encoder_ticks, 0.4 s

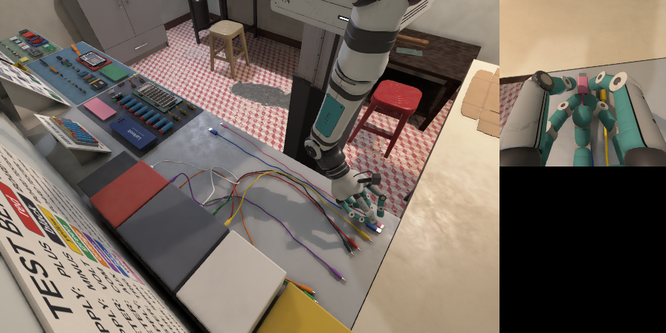R joints -43 84 109 -40 -65 134, 290 414 40, 3 82 -57, 57 -48 -66, 24, tips 0 -29 147, 26 -9 146, 6 7 147, 12 -17 93, -8 -3 147. Torso joints 940. Base. Camera 717 393 669, -40 -44 -80, -72 70 -3
1561,3000,3291,1590,1311,3569,24,0,-29,147,26,-9,146,6,7,147,12,-17,93,-8,-3,147,940,0,0,2048

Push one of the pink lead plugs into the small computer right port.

1544,2996,3303,1648,1301,3579,22,0,-29,147,27,-9,146,4,5,145,12,-17,93,-6,-2,145,940,0,0,2048
